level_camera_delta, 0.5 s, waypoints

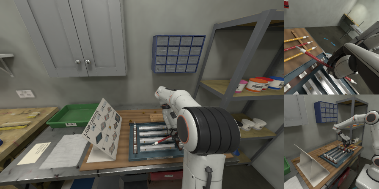R 217 544 453, 2 100 2, 44 1 -90, 7, tips 22 52 176, 33 80 178, 9 80 178, -15 61 79, -31 59 72. Base. Head -5 28. Camera 680, 0 46 89, 100 0 0

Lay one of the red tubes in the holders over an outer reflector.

R407526465499539502493t501512496i499494498m500495498r500500500l501499501 B500500501
